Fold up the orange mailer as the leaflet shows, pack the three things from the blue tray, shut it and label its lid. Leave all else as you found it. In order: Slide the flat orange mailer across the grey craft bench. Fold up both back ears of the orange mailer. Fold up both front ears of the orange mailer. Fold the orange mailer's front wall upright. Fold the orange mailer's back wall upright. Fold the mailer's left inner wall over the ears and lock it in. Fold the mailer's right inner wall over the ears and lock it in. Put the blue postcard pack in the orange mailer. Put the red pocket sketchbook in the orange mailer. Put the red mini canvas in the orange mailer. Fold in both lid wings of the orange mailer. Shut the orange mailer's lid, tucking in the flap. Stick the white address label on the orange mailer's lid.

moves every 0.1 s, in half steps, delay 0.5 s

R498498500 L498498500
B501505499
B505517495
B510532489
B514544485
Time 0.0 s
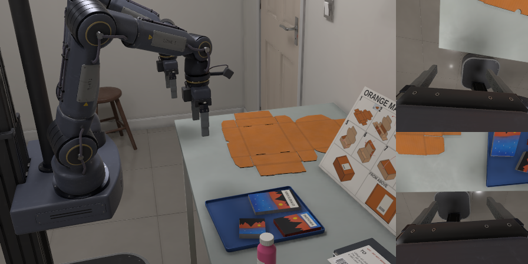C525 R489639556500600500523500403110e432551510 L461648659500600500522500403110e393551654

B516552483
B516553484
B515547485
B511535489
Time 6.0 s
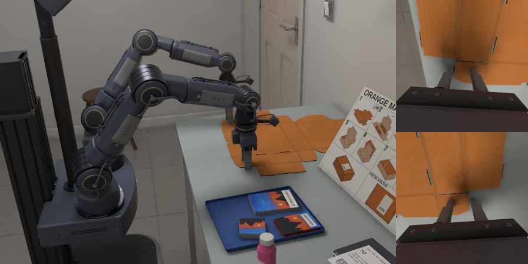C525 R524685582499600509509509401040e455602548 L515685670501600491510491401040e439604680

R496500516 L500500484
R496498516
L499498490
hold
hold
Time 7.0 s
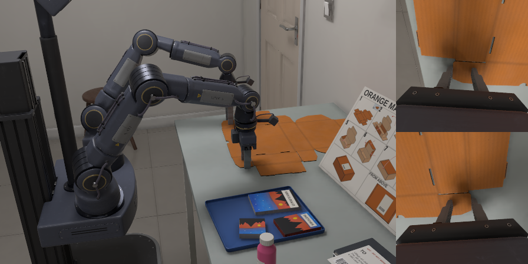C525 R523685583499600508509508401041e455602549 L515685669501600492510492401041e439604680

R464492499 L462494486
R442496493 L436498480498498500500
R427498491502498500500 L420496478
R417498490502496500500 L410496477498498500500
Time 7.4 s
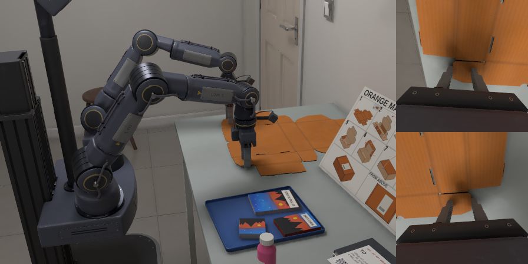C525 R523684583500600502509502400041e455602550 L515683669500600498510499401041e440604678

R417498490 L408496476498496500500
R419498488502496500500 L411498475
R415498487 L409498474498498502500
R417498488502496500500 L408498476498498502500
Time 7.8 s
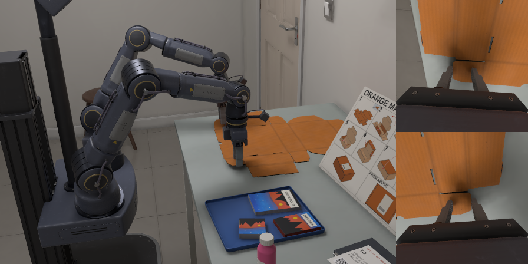C525 R515683582500600499510499400041e450598549 L506683667500600501511501401041e434600677

R421498490 L414498477
R432498492 L426498479498498500500
R450494497500498502500 L446494482500498500500
R473482506490498499500 L472482484510498501500
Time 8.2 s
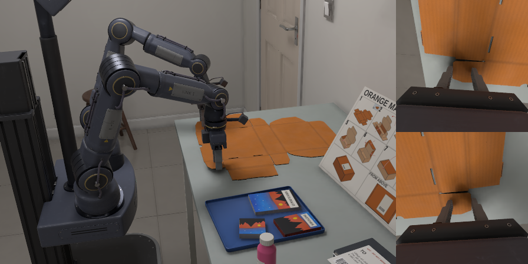C525 R498683578500600500512500401042e438593543 L487683663500600501513501401042e419593679

R487470508478500497500 L490470488522500503500
R496466514474500496500 L500466486525500506500
R497470518476500496500 L501470482523500505500
R496480512486500498500 L500480488514500502500
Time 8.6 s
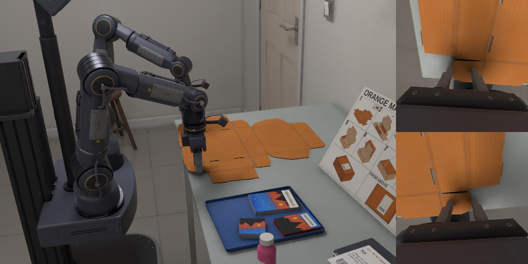C525 R484683575500600500514500401040e425590537 L471682659500600501515500401040e405589681

L499492496
hold
hold
R499510490514500502500 L496510512486500498500
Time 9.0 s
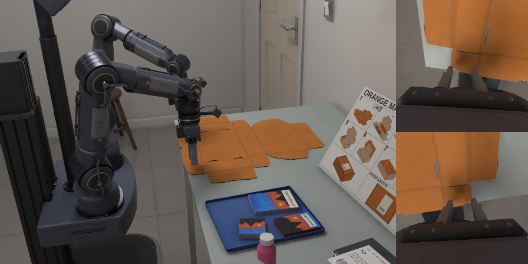C525 R481677578502599485514485402040e424589539 L469677656497599515515515402040e405589679

R501520480527500506500 L495518521472500496500
R502526474533500507500 L492524525464500495500
R501526478536500505500 L495528521464500495500
R500528484536500503500 L498530516464500495500
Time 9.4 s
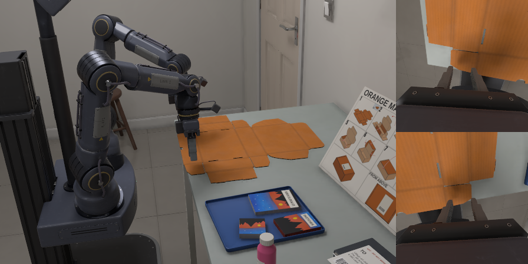C525 R481675579503598481514481403040e426589540 L469675655497598519515519403040e406588678

R501524492534500503500 L499524506466500495500
R499504510528500504500 L500502488473500494500
R494480527526500504500 L502480472477500495500
R491460549530500504500 L505462450472500496500
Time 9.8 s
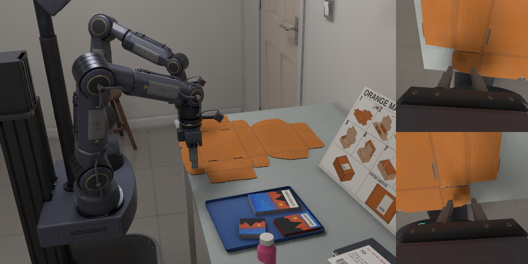C525 R482680575499600500515500401040e423589536 L469679659500600500515500401040e402589682

R489454563534500505500 L509454437466500495500
R488460569534500505500 L510458431464500495500
R488470567532500505500 L508470434468500495500
R489488561528500504500 L507488438472500496500
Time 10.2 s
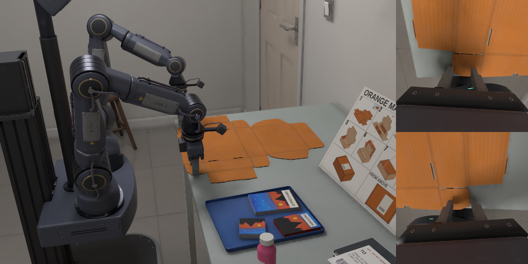C525 R482683575496597523514523404040e420590533 L469682659503597477514477404040e399589685

R490504553524500504500 L506504446476500496500
R492518543516500502500 L504518456484500498500
R493524533 L503524466
R495524521 L501526478
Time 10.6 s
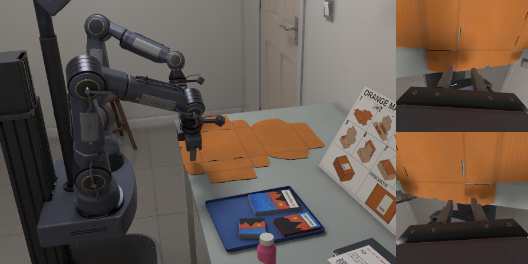C525 R480675586493590542513543411040e418590532 L470675648506590458513457411040e397589685

R496522514 L500522488
R497514506 L499514494
R498502500 L500502500
R499482490 L496482512
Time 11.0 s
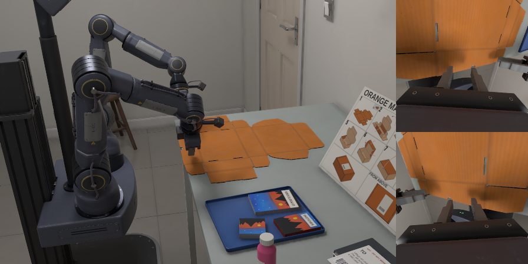C525 R478675598491582557512557419040e422590533 L472675636508582444512443419040e400590685

R502466474494500499500 L494466527506500501500
R506470444470500496500 L490468555530500504500
R518482422449500492500 L495482578551500508500
R559496444451500491500 L540498569549500507500
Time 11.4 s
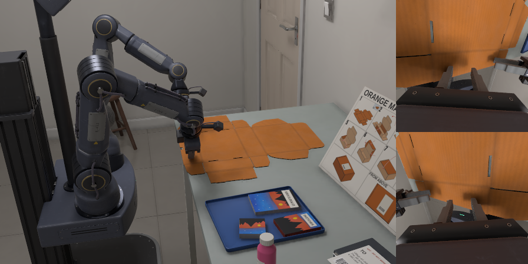C525 R478680601491582557512558419040e425590534 L473680633508582443512443419040e404590685

R602508479464500495500 L592508550536500505500
R624516492476500496500 L617516546524500504500
R628514485482500497500 L615514553518500503500
R623510478484500496500 L609510559516500502500
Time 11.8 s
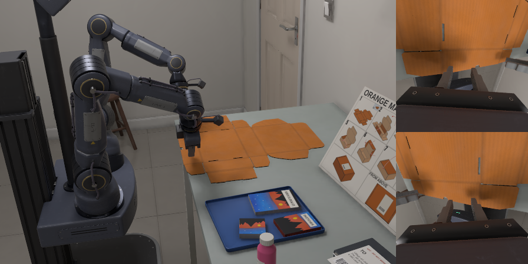C525 R479675593493589545513546412040e421590533 L471674641506589455513454412040e399589685

R623510476484500496500 L608510561516500500500
R621508475484500496500 L608510560516500500500
R613508474484500496500 L601508555514500500500
R571506484 L565506536510500499500
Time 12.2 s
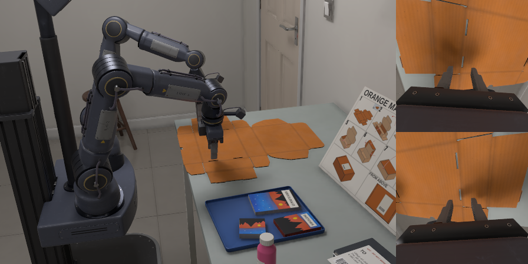C525 R500676587496597523514523404040e434592540 L490676653503597477515477404040e413591681

R523500495
hold
R498496500
R500500500
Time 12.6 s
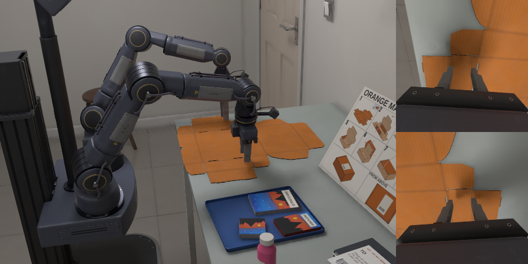C525 R526679582498599512515512402040e453600548 L513678666501599488515488402040e434600678

hold
L498498500
L498496500
hold
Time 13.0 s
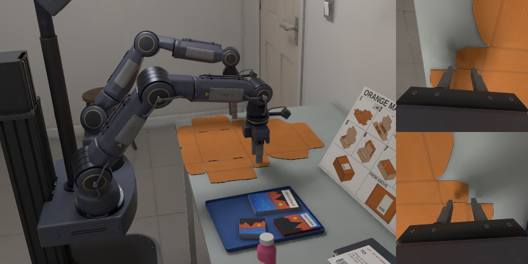C525 R532679581499600509515509402040e459605552 L519679669501600492515491401040e441605677

hold
hold
R510498501498502500500 L514500502
R518500503498504502500 L528502504500502500500
R514516504 L522516503
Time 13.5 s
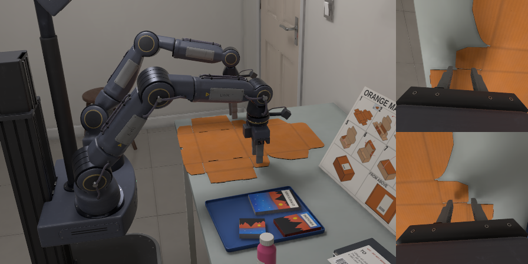C525 R532679581499600509515509402040e459605552 L519679669501600491515491401040e441605677

R504528501 L508528501
R498528500 L498528498
R498520502 L499520496
R497510508 L499510492
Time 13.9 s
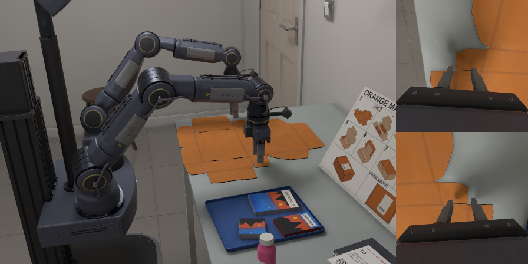C525 R534679581499600508514508401040e460605552 L521679669501600492515491401040e442605676

R498502514 L500502488
R498498512 L499498490
R497496506
R497492506498500498500 L499494494502500500500
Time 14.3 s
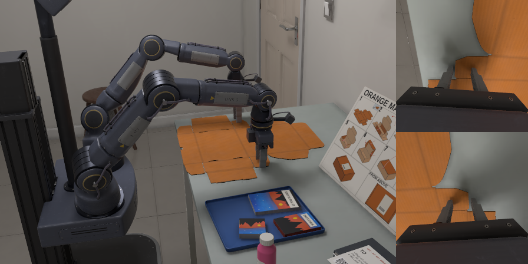C525 R535684581498600508513508401040e463608553 L523684669501600491514491401040e445608676

R497490508494500497500 L499490494506500501500
R497486508490498499500 L499486492510502501500
R497482510488498498500 L499482490514502502500
R498474514482500497500 L500474486520500503500
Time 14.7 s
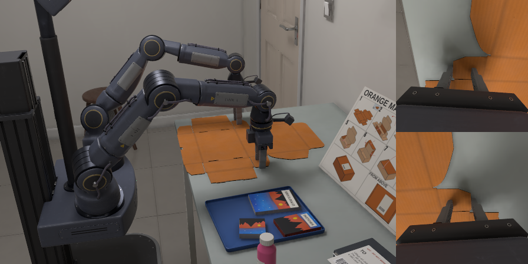C525 R535685583498600508513508401041e463608554 L523685668501600492514492401041e446609675

R495468518476500496500 L501466482524500502500
R495466523476500496500 L501466478524500502500
R494470525478500497500 L502470476520500503500
R495482519 L501482482512502502500
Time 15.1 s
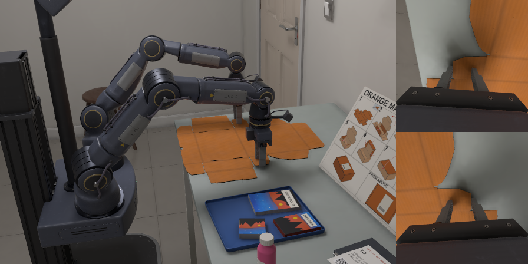C525 R535684583499600503513503401041e463608556 L523684668500600497514497401042e446608673

R496494512496498499500
hold
hold
L499500494498500500500
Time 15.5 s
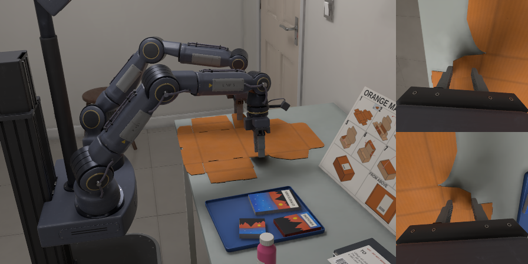C525 R535677585502599484512484402042e462607563 L523677665498599516514516402042e447608666

R498504502506500501500 L499502496494500499500
R499512492518500503500 L497510506482500497500
R500520484530500504500 L496518516470500496500
R501526480538500506500 L495526521464500495500
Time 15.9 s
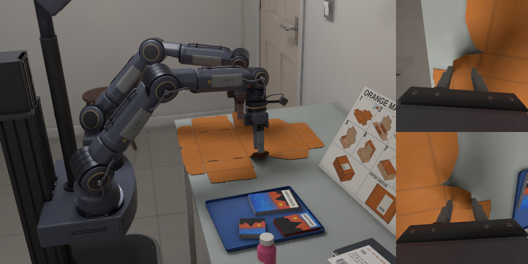C525 R534675586503598479513479403042e461607567 L523675664497598520514520403041e448608662

R501526480538500506500 L495528519462500494500
R501526482536500503500 L498528516462500494500
R499522496534500503500 L499520506466500495500
R496500512528500502500 L500500488472500496500
